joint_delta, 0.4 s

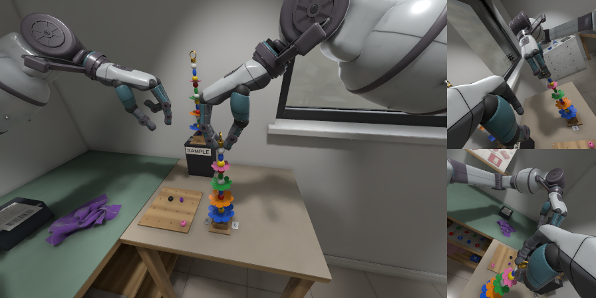R joints 136 37 -72 116 108 -68 1, 566 70 1111, 0 5 -100, 13 99 5, 5, tips 22 46 152, 34 72 154, 9 71 154. L joints 112 71 -47 111 122 -72 -28, 636 267 1122, 10 -27 -96, -33 90 -29, 13, tips 21 -34 153, 23 -82 155, 8 -54 93. Torso joints 292. Base. Head 10 30. Camera 264 15 1267, 85 15 -50, 17 -99 0

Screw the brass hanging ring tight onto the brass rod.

R565513446569351507816495t501520492i498489496m499490495 L496501498501500503498501t500500500i500500500m500500500 T503 B500500500
